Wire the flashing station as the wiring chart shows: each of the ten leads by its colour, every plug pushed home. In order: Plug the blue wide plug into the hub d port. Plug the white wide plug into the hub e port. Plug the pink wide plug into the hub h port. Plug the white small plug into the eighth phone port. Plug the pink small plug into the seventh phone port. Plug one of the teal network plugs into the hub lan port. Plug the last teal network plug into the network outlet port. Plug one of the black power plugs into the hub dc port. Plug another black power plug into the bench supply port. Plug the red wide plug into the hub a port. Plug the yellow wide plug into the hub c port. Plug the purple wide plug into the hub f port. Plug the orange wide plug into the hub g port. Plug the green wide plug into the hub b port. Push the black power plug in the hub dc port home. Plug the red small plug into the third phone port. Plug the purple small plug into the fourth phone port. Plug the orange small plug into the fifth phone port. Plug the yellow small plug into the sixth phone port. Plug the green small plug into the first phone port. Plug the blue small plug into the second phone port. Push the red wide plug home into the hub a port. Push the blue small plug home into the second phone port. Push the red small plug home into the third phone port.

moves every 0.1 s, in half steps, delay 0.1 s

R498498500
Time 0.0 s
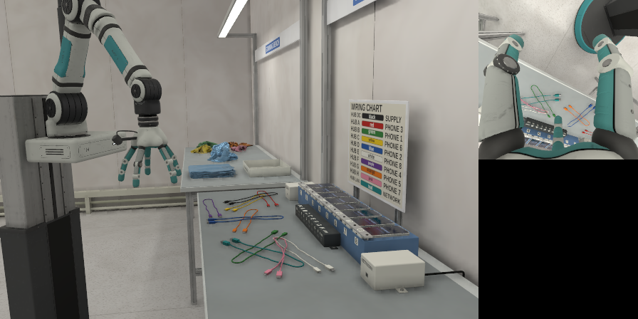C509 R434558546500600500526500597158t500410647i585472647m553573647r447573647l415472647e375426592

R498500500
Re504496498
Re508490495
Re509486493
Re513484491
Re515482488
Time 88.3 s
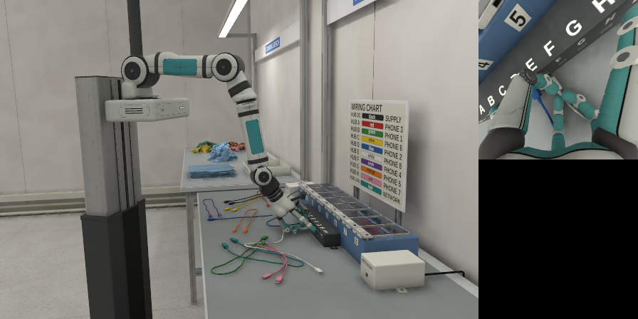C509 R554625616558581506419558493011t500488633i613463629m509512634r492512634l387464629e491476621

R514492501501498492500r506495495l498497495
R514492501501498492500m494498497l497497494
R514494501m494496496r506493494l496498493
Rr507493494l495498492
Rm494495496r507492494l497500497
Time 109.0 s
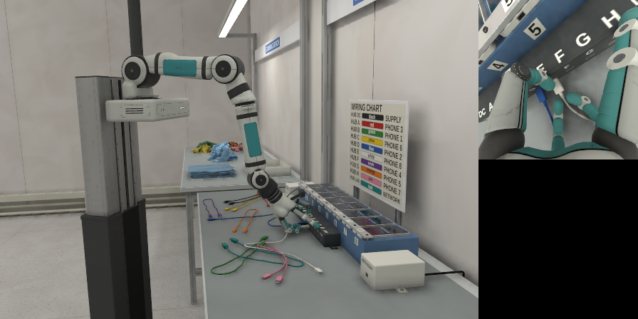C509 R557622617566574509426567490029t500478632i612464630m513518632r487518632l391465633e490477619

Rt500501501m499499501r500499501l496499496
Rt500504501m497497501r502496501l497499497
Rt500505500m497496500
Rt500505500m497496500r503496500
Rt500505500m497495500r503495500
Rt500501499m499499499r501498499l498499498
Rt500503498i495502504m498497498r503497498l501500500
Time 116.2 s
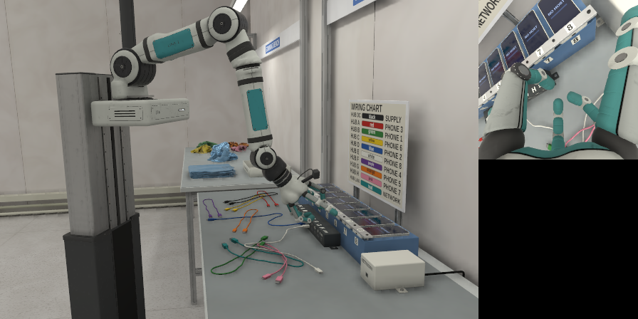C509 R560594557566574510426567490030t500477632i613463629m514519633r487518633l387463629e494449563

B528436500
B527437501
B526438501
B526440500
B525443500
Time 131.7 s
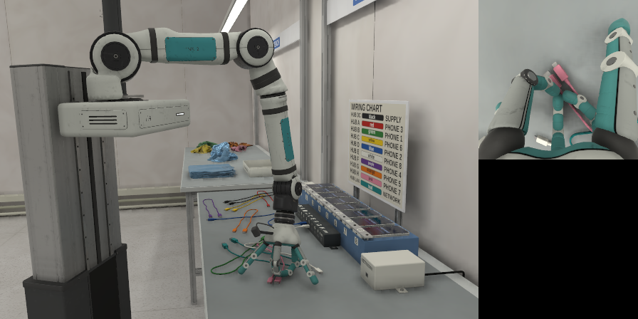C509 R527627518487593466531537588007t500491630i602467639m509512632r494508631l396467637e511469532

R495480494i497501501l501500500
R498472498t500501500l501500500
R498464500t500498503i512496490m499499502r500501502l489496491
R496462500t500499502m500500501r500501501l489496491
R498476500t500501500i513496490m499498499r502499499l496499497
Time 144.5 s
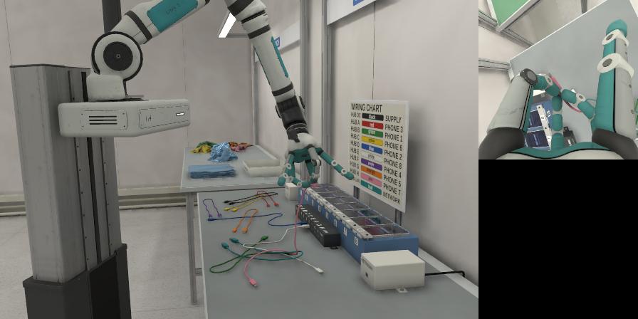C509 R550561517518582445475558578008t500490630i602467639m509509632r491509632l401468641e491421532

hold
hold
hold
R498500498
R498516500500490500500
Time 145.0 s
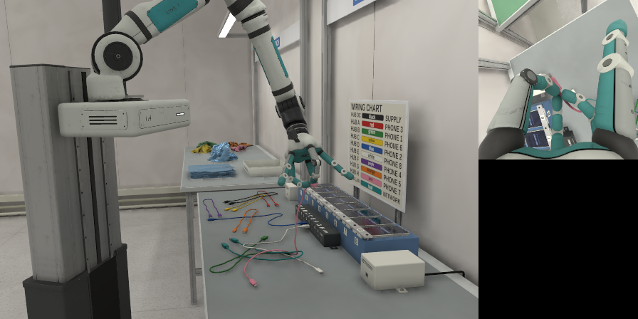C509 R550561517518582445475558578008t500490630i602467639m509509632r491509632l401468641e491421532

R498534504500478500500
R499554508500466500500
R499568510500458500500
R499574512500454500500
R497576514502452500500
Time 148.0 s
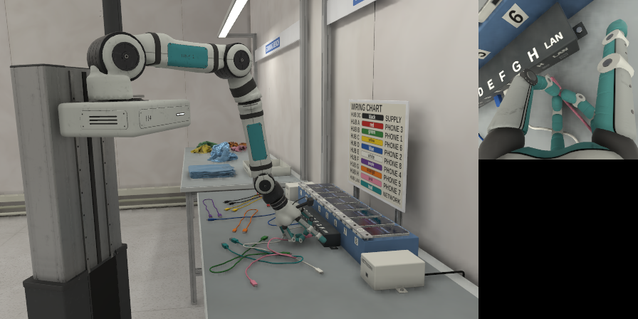C509 R555624589556582513420557482007t500490630i602467639m509508632r491509632l401468641e495475561

hold
hold
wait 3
R500496498
hold
hold
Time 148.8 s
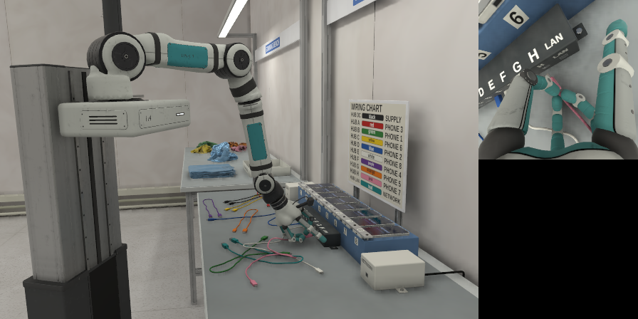C509 R555623589556582513420558482007t500490630i602467639m509508632r491509632l401468641e495475561

hold
R502502498498502502500
R506504499499504506500
R508506499499504508500
R510504497499504506500
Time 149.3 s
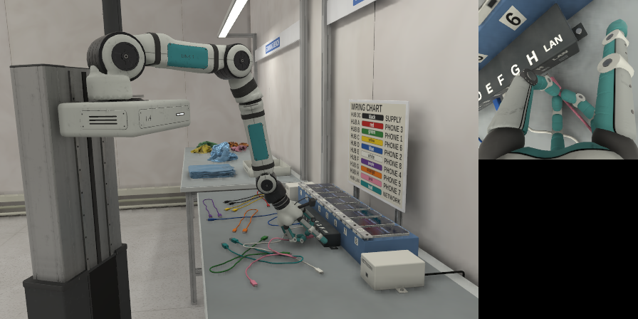C509 R556624589553584511418554483007t500490630i602467639m509508632r491509632l401468641e496476561

hold
R498498498500502502500
hold
hold
R500496498
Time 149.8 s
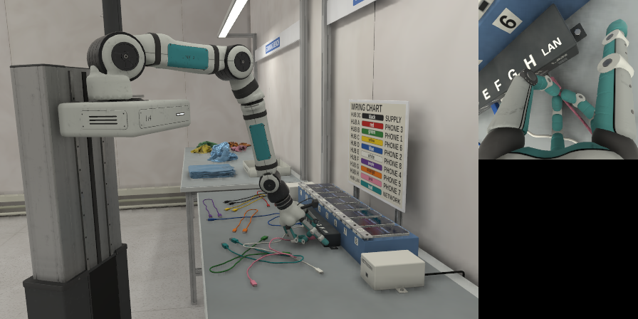C509 R557625588552585510416552484007t500490630i602467639m509508632r491509632l401468641e496476560

R502494496
R504496498
R504498498
R502496500
R504494500502500498500
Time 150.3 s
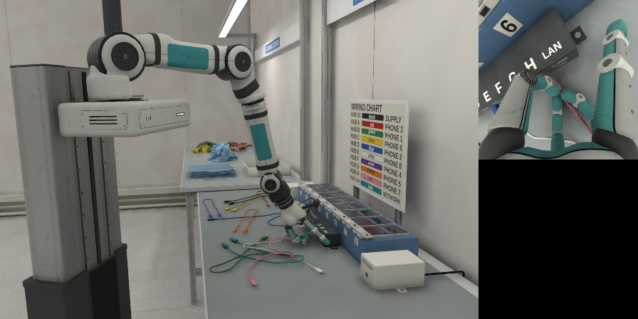C509 R558625588551585509416552484007t500490630i602467639m509509632r491509632l401468641e497476560

R504494500501500494500
R504494500501500490500
R504492502503500490500
R504492502503500490500r504497498
hold
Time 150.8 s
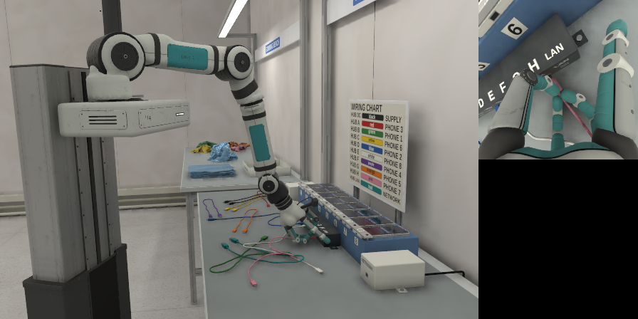C509 R559624588556582511419557485008t500490630i602467639m509509632r491511632l401468641e496476560

hold
hold
hold
hold
R500496498500500502500
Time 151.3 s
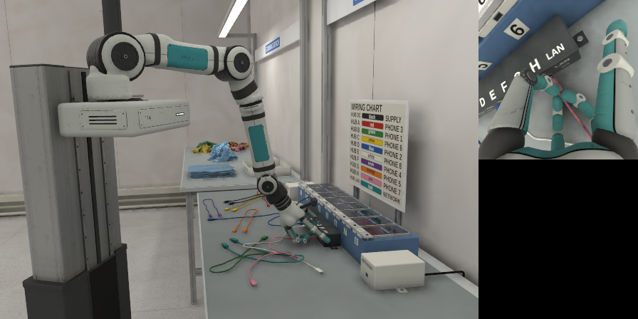C509 R559624589558581511420559485008t500490630i602467639m509509632r491510633l401468641e496477561

R494496499499500508500
R488496497499502510500
R484498498499500508500t500501500
R488498497499500506500
hold
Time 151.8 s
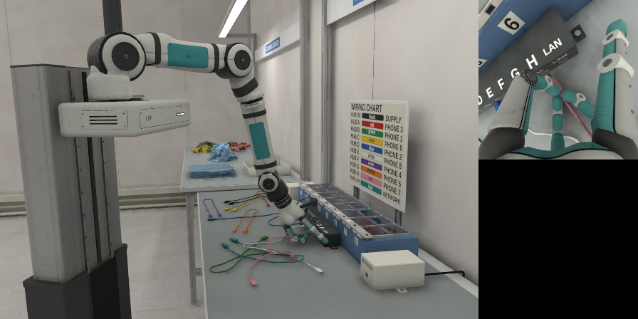C509 R556624588552585510416553485007t500490630i602467639m509508632r492509632l401468641e496474561

R498496498500500500500
hold
hold
R500498500
R502498500
R504498500
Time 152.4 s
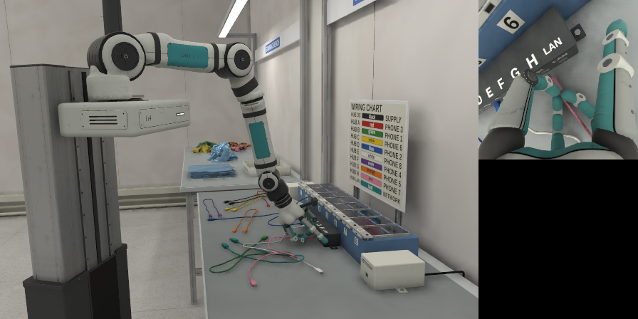C509 R557624589552585510416552485007t500491630i602467639m509508632r492509632l401468641e496474561

R504498500
R504498500
R504498500
R504498500
R504498500500500498500
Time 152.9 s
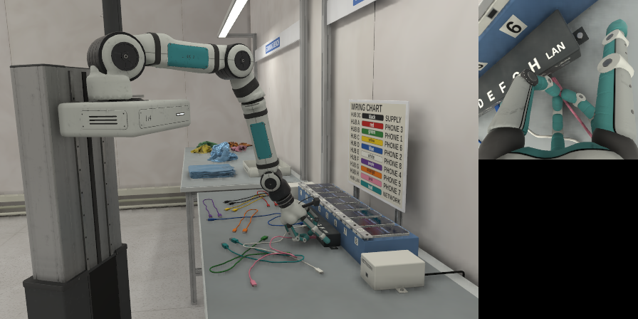C509 R558624589551585510416552485007t500491630i602467639m509508632r492509632l401468641e496475560

R504496500501500494500
R504494500503500490500
R506492499503502490500
R506494499501502490500
R506494499m496498498
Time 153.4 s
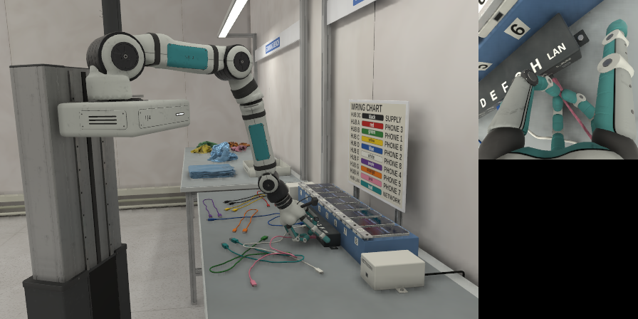C509 R559623589556582510419557485008t500491630i602467639m509509632r491511633l401468641e496476561

hold
R506496499502500498500
hold
R506496499
hold
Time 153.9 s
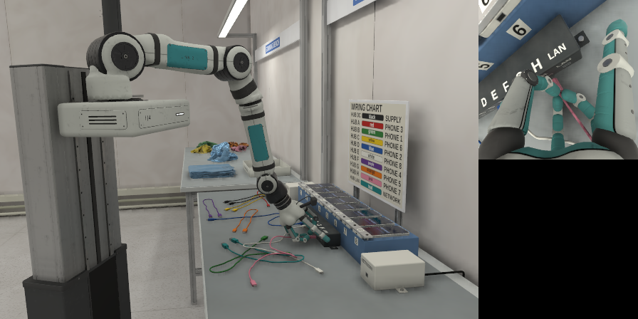C509 R559623589558581510420559485008t500491630i602467639m509509633r491511633l401468641e496476561

R504496500500500500500
R500496498500500504500
R494496497499500508500
R488498497499500508500
R484498498499500508500
hold
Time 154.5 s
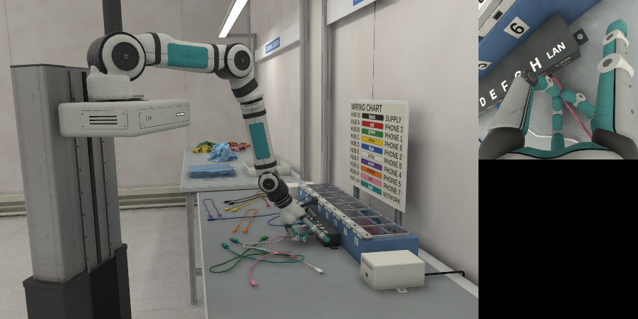C509 R558623589554584510418555485006t500491630i602467639m509508632r491509632l401468641e496475561

hold
hold
hold
R500498498
R502498498
R504500498
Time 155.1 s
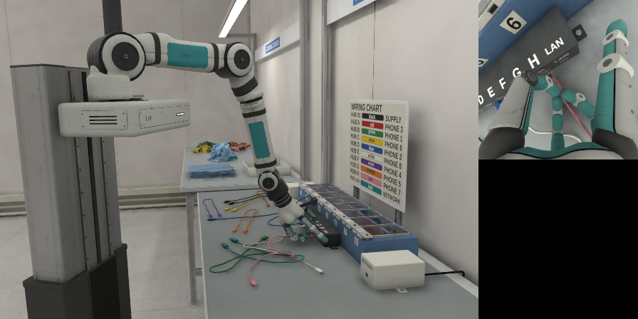C509 R557623589552585509417553485006t500491630i602467639m509508632r491509632l401468641e496474561

R504498498
R504498500
R504498500
R502496498502502496500
R502494498501502492500
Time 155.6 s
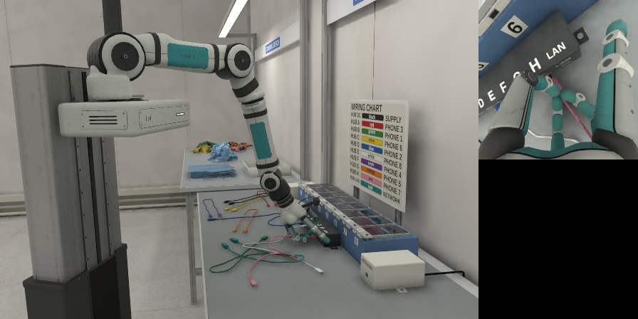C509 R558624589552585509417553485007t500491630i602467639m509508632r491509632l401468641e496475560

R502494500501500490500
R504496500503500490500
R504496500
hold
Rr504497498
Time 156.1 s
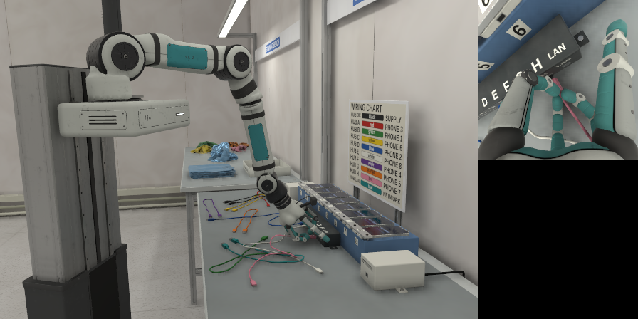C509 R558623589558581510420558486007t500491630i602467639m509508632r491510633l401468641e496476561

hold
R502496500
R498496498500500502500
R492496497499500506500
R485498495499500510500t500498502i507498494m497501500r502500500l489496491
R483498496499500510500r503500500
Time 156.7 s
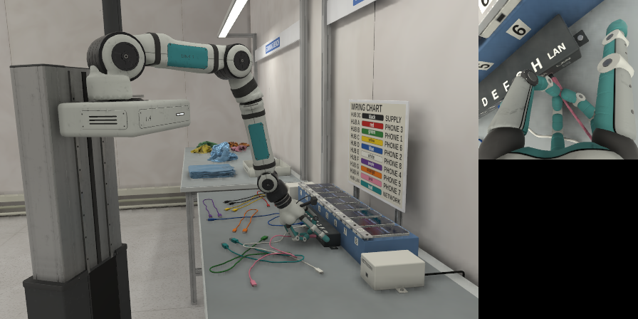C509 R558623589556582510419557486006t500491630i602467639m509508632r491509633l401468641e496475561

Rt500498502m496502500
Rl494498495
Rm495501499r504499499
Rr504499498l496499496
Rm494501498
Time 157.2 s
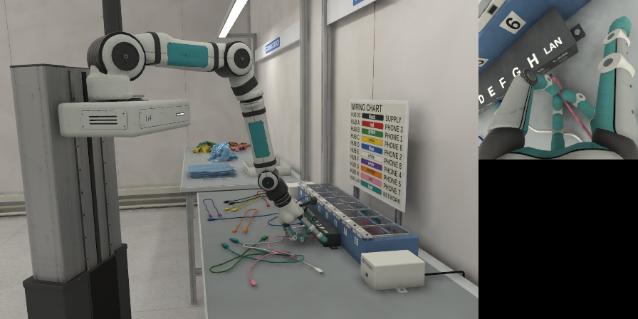C509 R556623589552585510416553485009t500489632i604466637m509509634r491510634l394465635e496474561

Rr505498497l496499497
Rm493501497
Rr506498496
Rm493500497l496499497
R498498496504502496500m493500497r507497496l496499496
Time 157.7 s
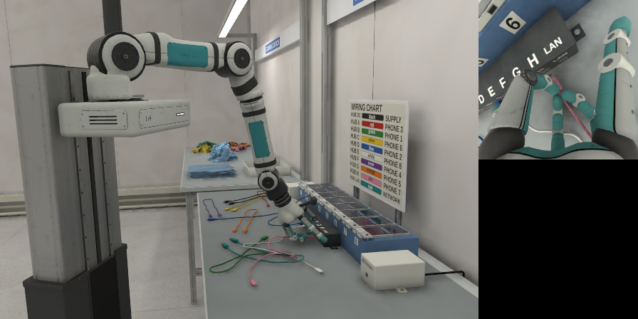C509 R556623589552585510416553485008t500489632i604466637m508509634r492510634l392465634e496474561

R498498496509504493500m492500497l496499496
R498498498515506488500l497499497
R500498498517508486500l498499498
R498498498519510484500m491500496r508497496
R498498498519510484500
